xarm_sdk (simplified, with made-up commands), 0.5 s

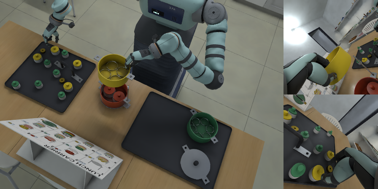R 465 -474 79, 0 0 -100, 88 -47 0, 17, tips 13 18 104, 13 60 106, 5 37 62. L 527 -18 238, 36 -35 -87, -65 57 -50, 0, tips 14 -35 102, 19 -45 103, 4 -47 104. Base. Camera 1118 222 1125, -48 -13 -87, -40 91 8
right.set_servo_cartesian([464.8, -474.2, 78.5, -180.0, -0.3, 62.2])
right.set_gripper_position(181)
right.move_thumb(12.5, 18.5, 104.5)
right.move_index(12.7, 59.9, 105.7)
right.move_middle(5.4, 36.6, 62.4)
left.set_servo_cartesian([527.5, -17.9, 238.0, -149.9, -1.5, -131.8])
left.set_gripper_position(0)
left.move_thumb(13.9, -35.1, 101.7)
left.move_index(19.0, -45.1, 103.5)
left.move_middle(3.5, -47.3, 103.7)
base.move(0.0, 0.0, 0.0)

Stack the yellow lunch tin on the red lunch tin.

right.set_servo_cartesian([464.7, -474.1, 78.8, -180.0, -0.2, 62.2])
right.set_gripper_position(183)
right.move_thumb(12.6, 18.2, 104.5)
right.move_index(12.2, 59.9, 105.7)
right.move_middle(5.4, 36.6, 62.5)
left.set_servo_cartesian([525.2, -19.8, 223.0, -149.7, -1.6, -131.8])
left.set_gripper_position(3)
left.move_thumb(18.0, -57.5, 89.5)
left.move_index(16.2, -28.1, 94.5)
left.move_middle(3.8, -38.7, 99.1)
base.move(-0.1, -0.1, 0.0)
